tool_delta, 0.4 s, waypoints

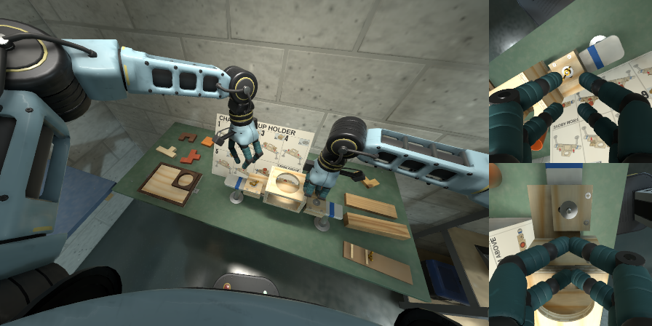R 211 454 252, 0 100 0, -31 0 -95, 0, tips 19 -6 128, 19 4 126, -19 6 125, -19 -5 125. L 3 393 323, 8 98 -16, -65 17 74, 15, tips 19 16 131, 19 -16 131, -19 -16 131, -19 16 131. Base. Camera 696, 0 79 62, 100 0 0

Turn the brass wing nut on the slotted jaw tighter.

R501500501500500500501t500499501i500501500m500504503r500496502 L496497523507496469501t500501500i500500500m500500500r500500500 B500500500
